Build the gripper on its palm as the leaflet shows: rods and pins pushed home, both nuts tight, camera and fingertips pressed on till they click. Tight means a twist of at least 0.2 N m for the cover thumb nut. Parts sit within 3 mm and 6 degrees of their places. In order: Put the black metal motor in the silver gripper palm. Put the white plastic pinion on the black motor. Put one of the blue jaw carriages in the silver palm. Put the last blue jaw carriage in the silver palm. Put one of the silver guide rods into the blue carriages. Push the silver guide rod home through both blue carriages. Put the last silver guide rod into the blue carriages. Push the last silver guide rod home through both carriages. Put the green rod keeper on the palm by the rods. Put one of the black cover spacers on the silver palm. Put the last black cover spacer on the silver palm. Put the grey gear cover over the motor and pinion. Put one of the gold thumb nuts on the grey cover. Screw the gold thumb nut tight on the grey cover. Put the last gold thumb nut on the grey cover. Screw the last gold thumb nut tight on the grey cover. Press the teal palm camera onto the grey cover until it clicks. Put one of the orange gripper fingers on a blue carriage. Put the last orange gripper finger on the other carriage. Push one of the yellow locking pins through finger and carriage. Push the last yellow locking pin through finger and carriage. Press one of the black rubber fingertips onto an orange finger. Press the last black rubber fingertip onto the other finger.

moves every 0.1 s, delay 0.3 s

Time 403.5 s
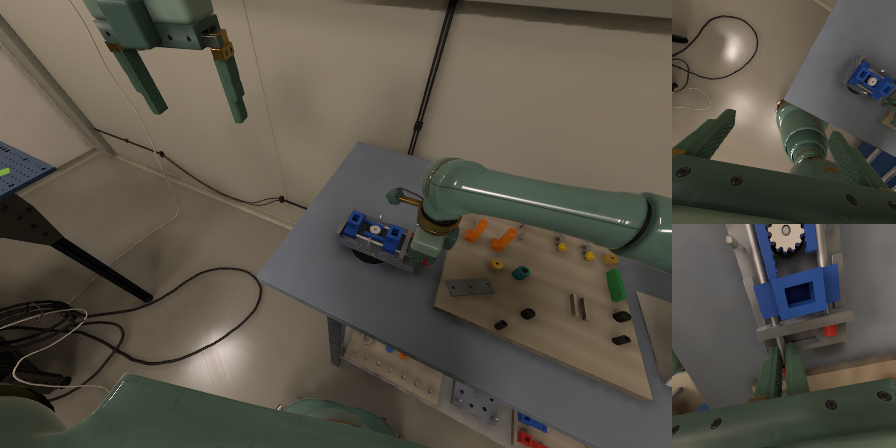C551 R545618314499600499544501590007e608553276 L456543328500600500598500480110e397500289

hold
hold
R500500499500500500518
hold
hold
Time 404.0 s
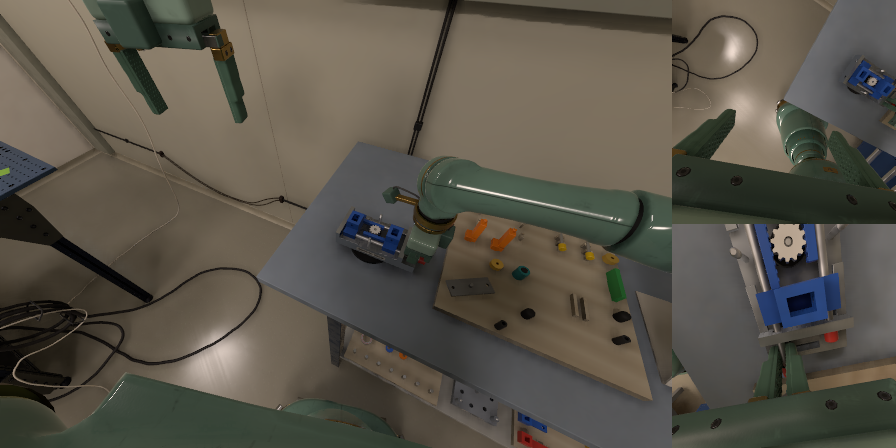C551 R544618315499600500544501590007e606553277 L456543328500600500598500480110e397500289

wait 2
R504499498
R509499495
R515500492
R518500491
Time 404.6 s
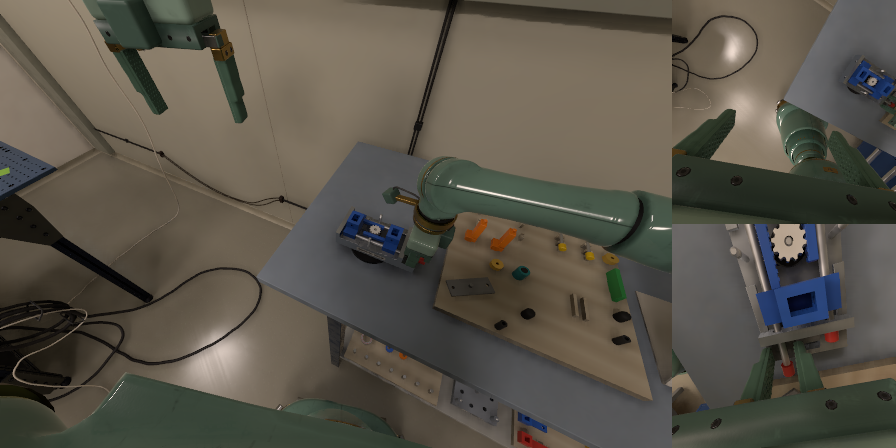C551 R544618315499600499544501590025e606554277 L456543328500600500598500480110e397500289

R516500492
R512499493
R507499496
hold
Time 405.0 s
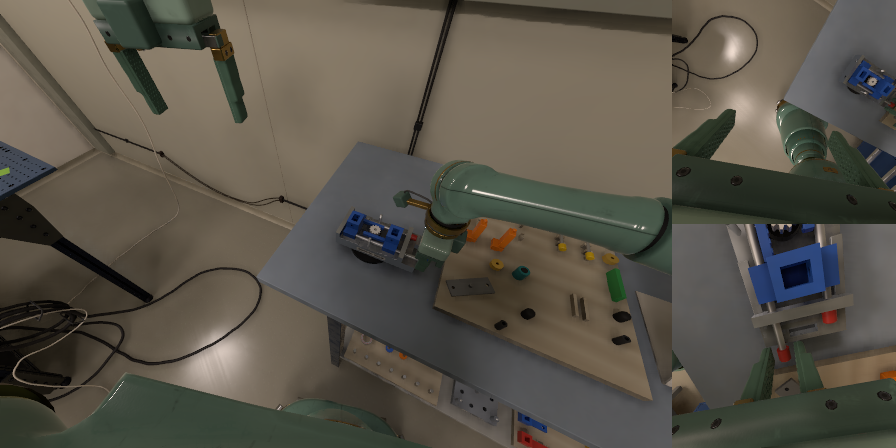C551 R550618312499600500544501590025e611553273 L456543328500600500598500480110e397500289

R500500500
R499500500500500500482
hold
hold
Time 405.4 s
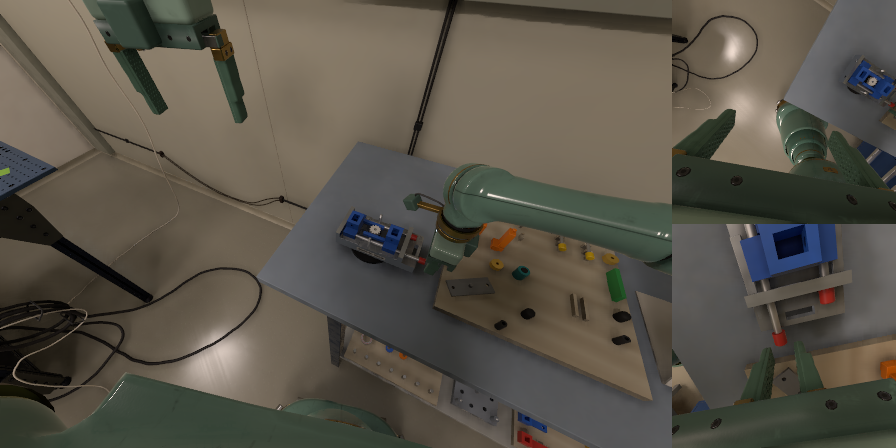C551 R553618311499600500544501590025e614553271 L456543328500600500598500480110e397500289

hold
hold
R495500502
R489500505
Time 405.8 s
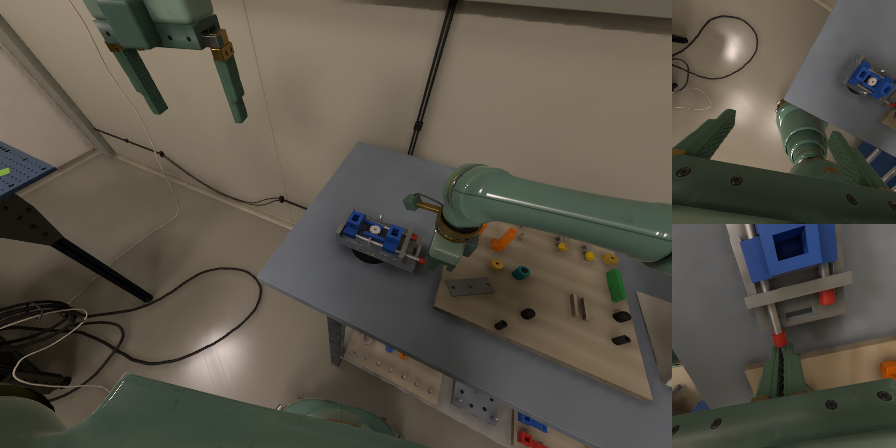C551 R553618311499600500544501590004e614553271 L456543328500600500598500480110e397500289

R485499507
R485499507
R487499505
R491499504
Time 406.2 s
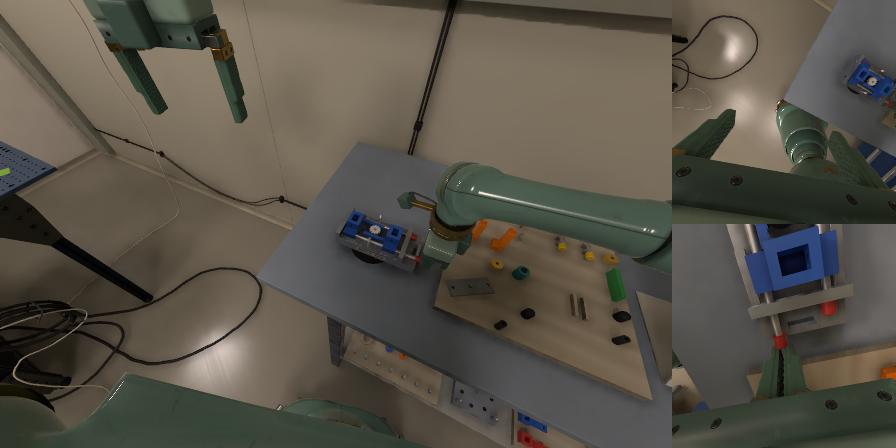C551 R550618312499600499544501590004e612553273 L456543328500600500598500480110e397500289

R494499503
hold
R497500501
hold
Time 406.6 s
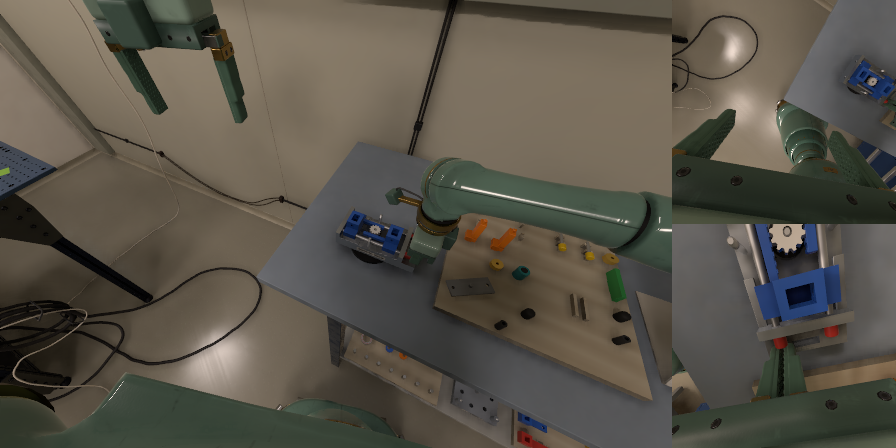C551 R546618314499600499544501590004e607553276 L456543328500600500598500480110e397500289

hold
hold
R496500502
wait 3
R499492500
R502484499501502501500
R510478498501511501500
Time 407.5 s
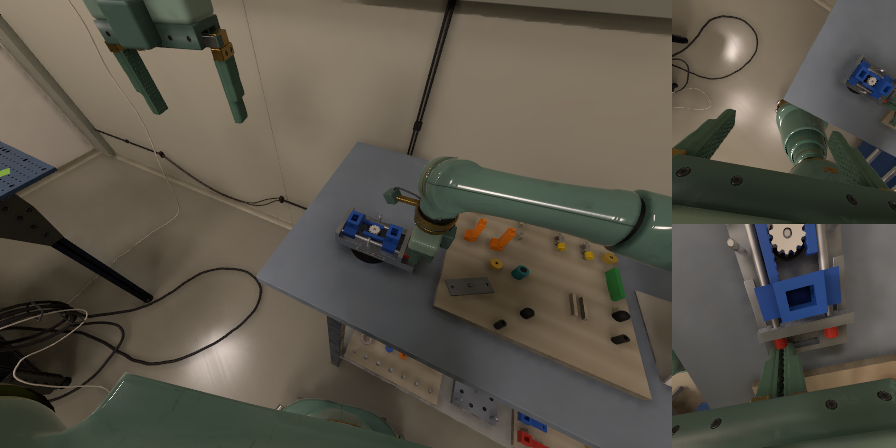C551 R545618315500600499544501590004e606553278 L456543328500600500598500480110e397500290

R520478497501522502500
R534482496502534503500
R545487495502541503540
R552492495503544502540
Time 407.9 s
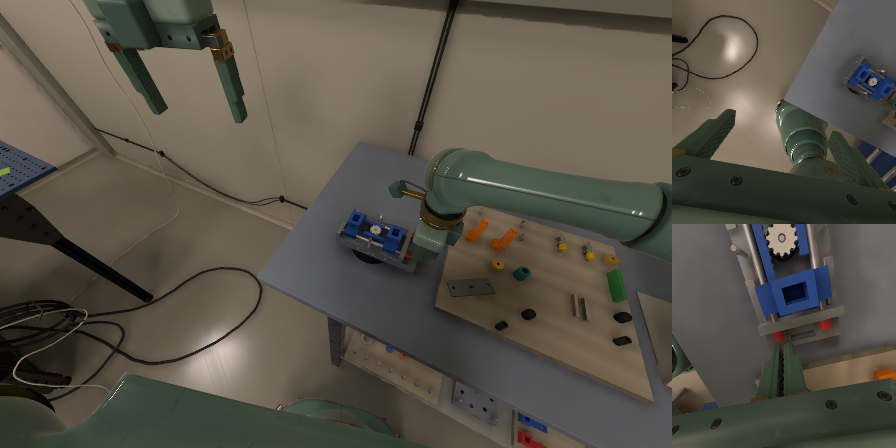C551 R547612314500600500550500587004e609549276 L456543328500600500598500480110e397500289

R554495495503545502540
R555497494503545501540
R556497494503545500534
R556498494503544499500
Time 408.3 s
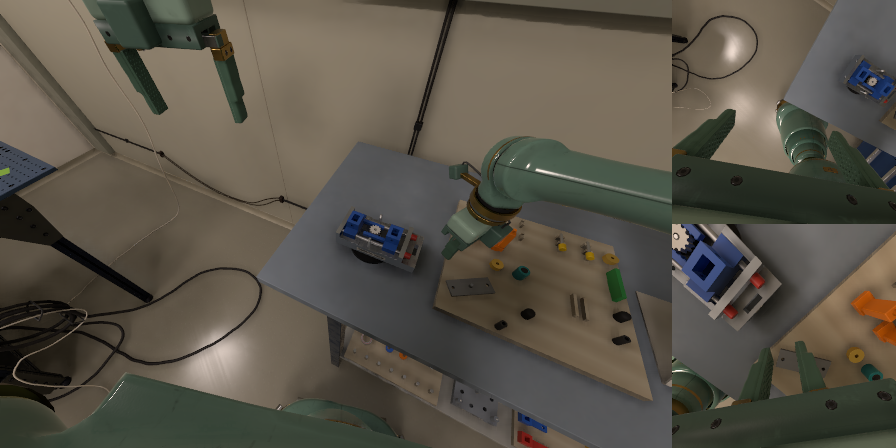C551 R565607312497600504589501546043e622543264 L456543328500600500598500480110e397500289

R556498494503544499500
R556498494504544498500
R556497493503544498500
R556497493503544497500
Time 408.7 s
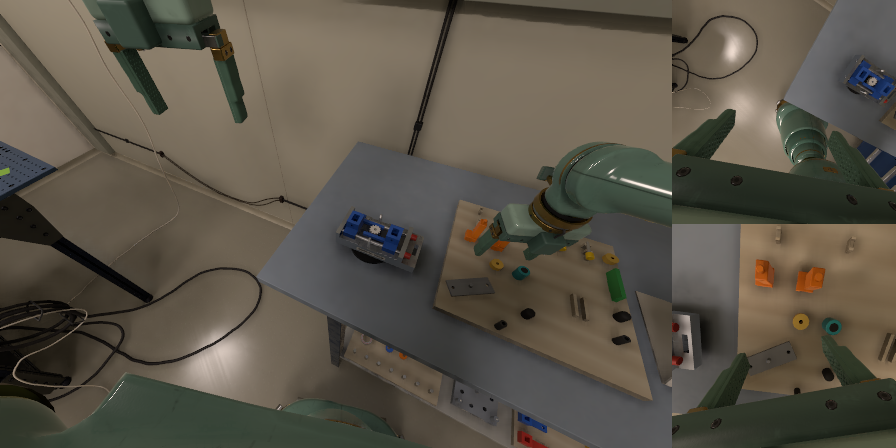C551 R588606310501600510598501482086e632541248 L456543328500600500598500480110e397500289

R557497493502544497500
R557498492502545496500
R555499492501545496500
R554500492501545496500
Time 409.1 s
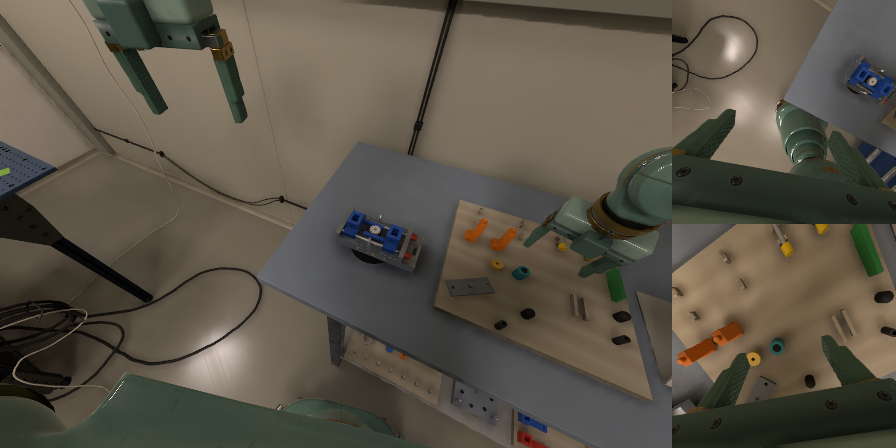C551 R612605308511599510567500425086e637539237 L456543328500600500598500480110e397500289

R551503492500544496500e499496504
R544509492499541496500
R534513494499535496500
R519517497499522497500
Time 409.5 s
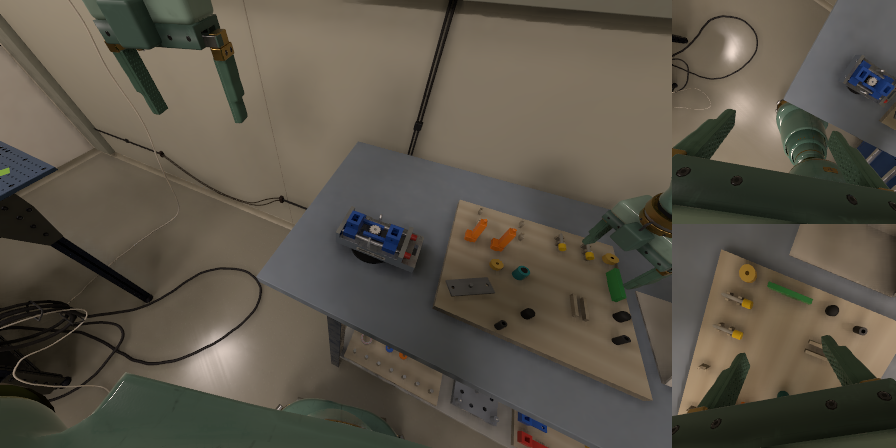C551 R633604305519598503514500401086e638539233 L456543328500600500598500480110e397500289

R506516499500509498500
R499510500
hold
hold
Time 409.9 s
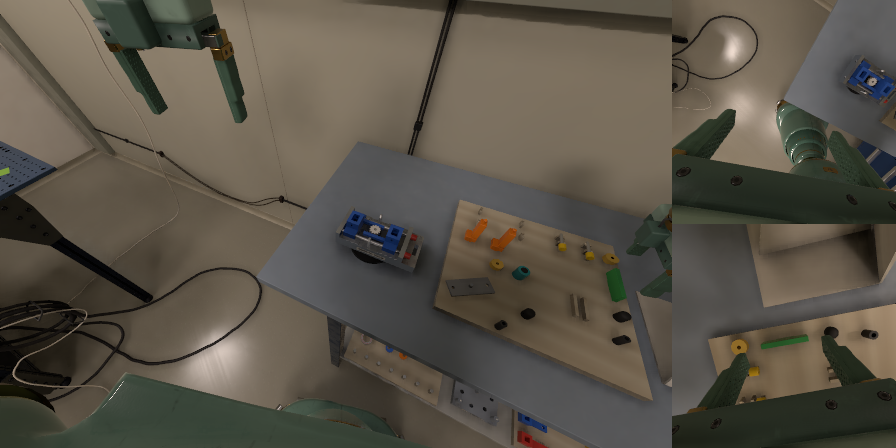C551 R651610302522597488457499410086e636539237 L456543328500600500598500480110e397500289

R500500500
hold
hold
R500506500
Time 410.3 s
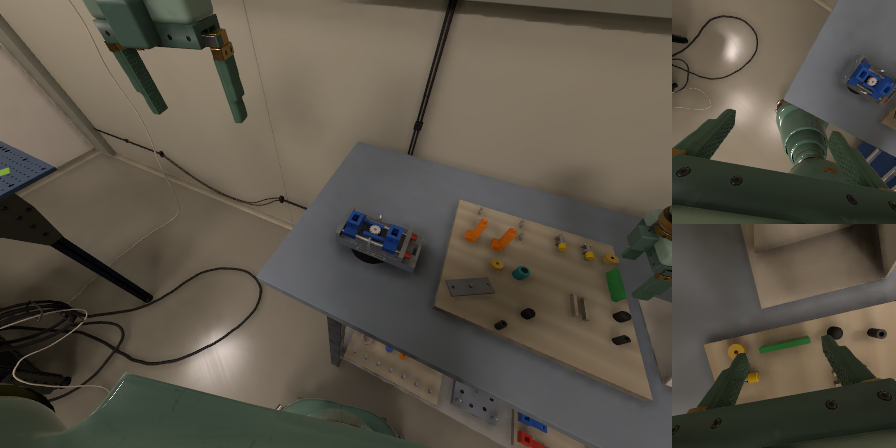C551 R651612302523597488455500411086e636540238 L456543328500600500598500480110e397500289

R501512499
R501517499
R500518499
R500516500
R500511500
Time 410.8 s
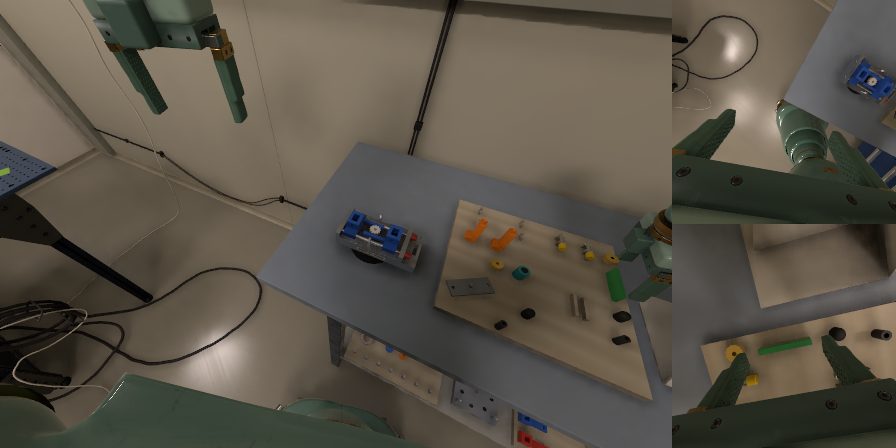C551 R651615302523597488456500410086e636541239 L456543328500600500598500480110e397500289

R500505500
hold
R500500499
R500500499500499500460
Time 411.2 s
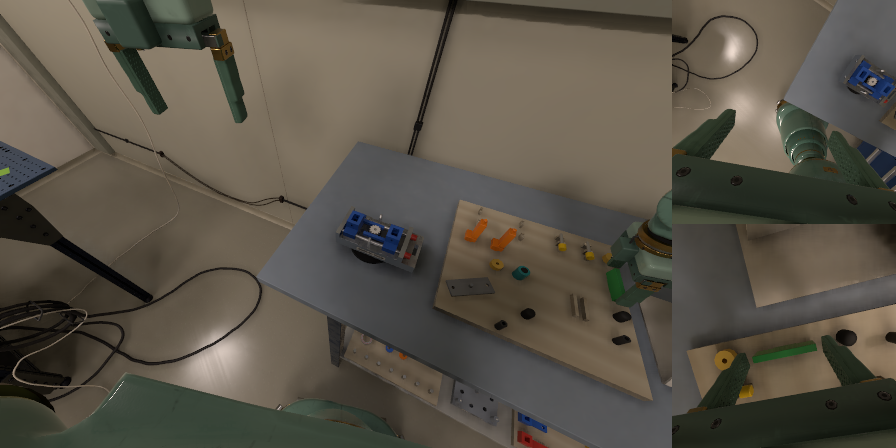C551 R651622302523597488456500410086e635543240 L456543328500600500598500480110e397500289

R500499500500499500460
R500499500500500500460
R500499500500500500490
R500499499500500500490
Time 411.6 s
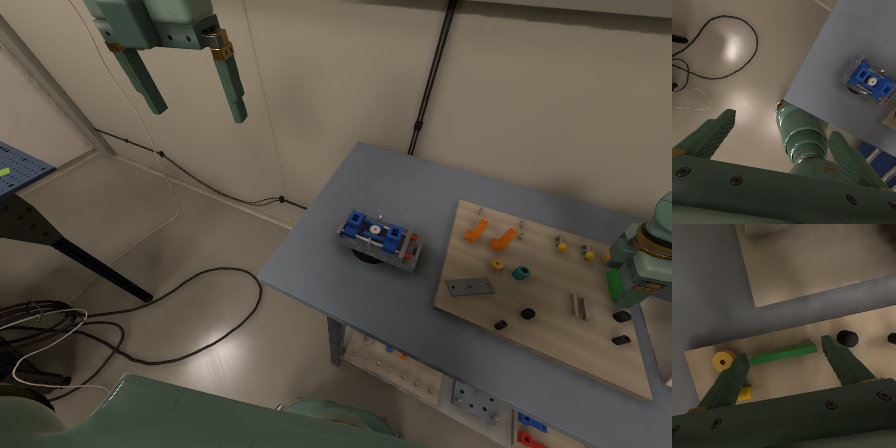C551 R652622302523597488456500410074e635544240 L456543328500600500598500480110e397500289

R499493499500500500490
R499486500
R500482500
R500482499
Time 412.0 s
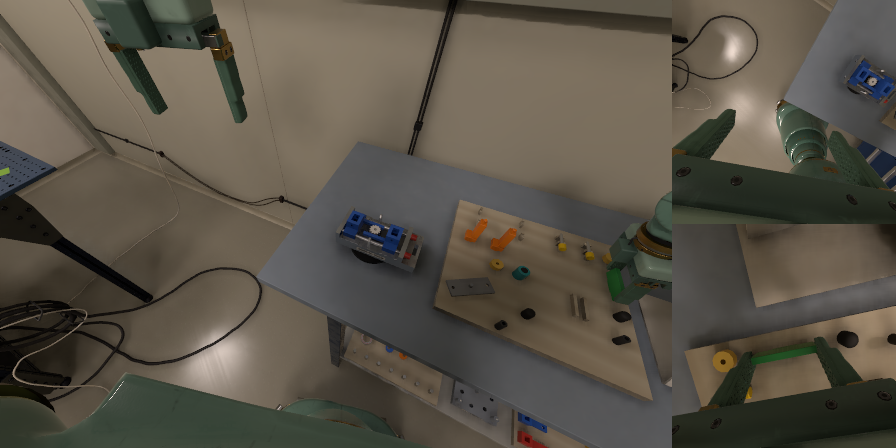C551 R652622302523597488456500410071e635544240 L456543328500600500598500480110e397500289

R500489499
R500495500
hold
hold
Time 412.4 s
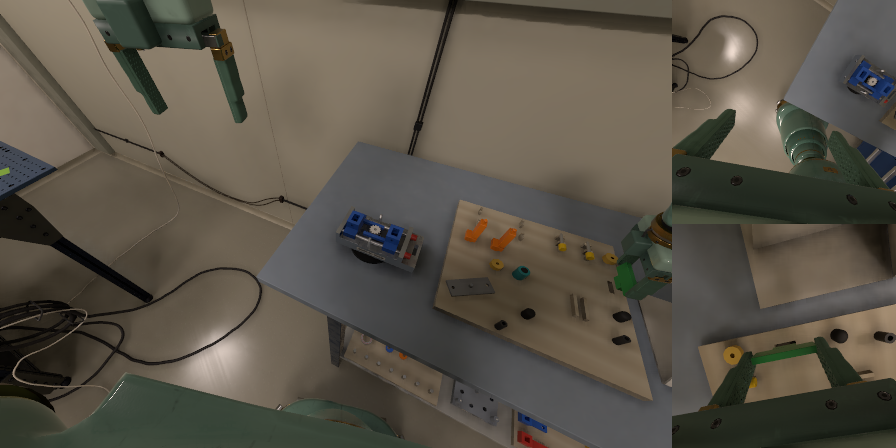C551 R652615302523597489456500410071e636542238 L456543328500600500598500480110e397500289

hold
R496493500500494500500
R490487502500486500500
R477484506500474501500
R464485509500464501500
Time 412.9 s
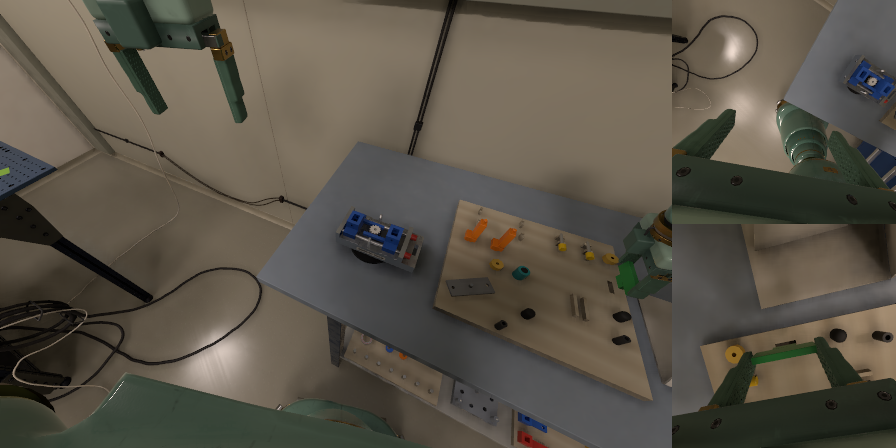C551 R652615302523597488456500410071e636541238 L456543328500600500598500480110e397500289

R454487511500458500500
R450490511500456500500e500496500
R447493511500455501500
R446495511500456501500
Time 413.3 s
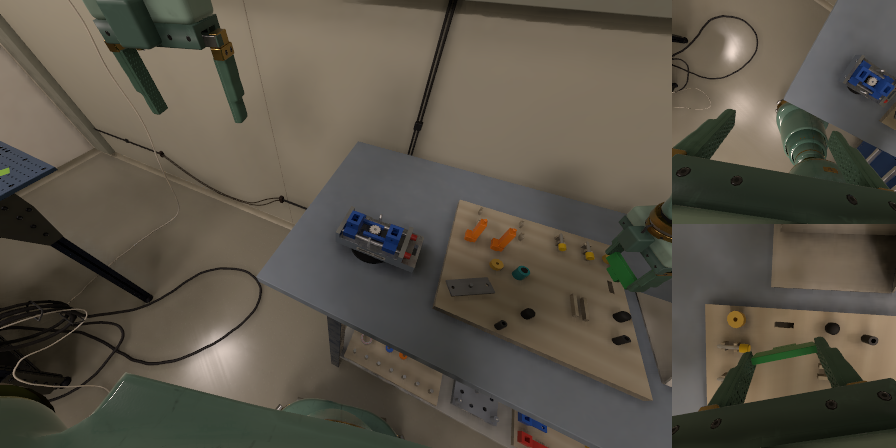C551 R642609304525597497491500400071e637540235 L456543328500600500598500480110e397500289

R445495512499456501500
R445495512499456501500
R444495511500456500500
R444495510500456500500
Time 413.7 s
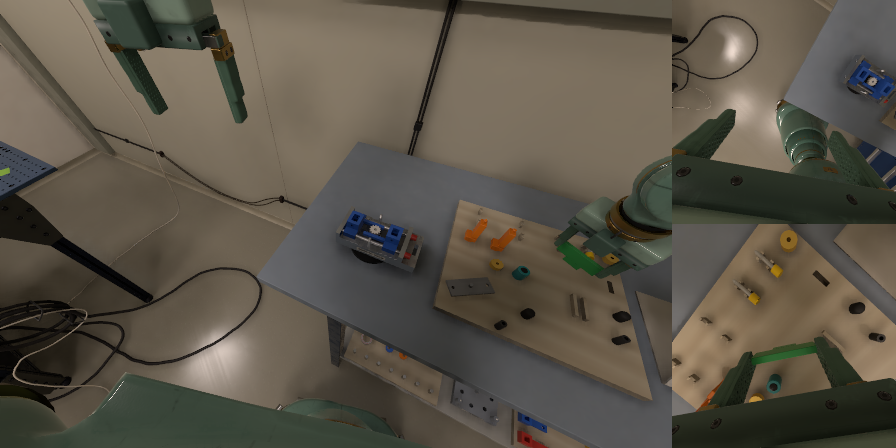C551 R620606309521597513554500416071e637539236 L456543328500600500598500480110e397500289

R443495509500456501500
R444495510500456501500e488500526
R444495509500456501500
R444495509500455500500
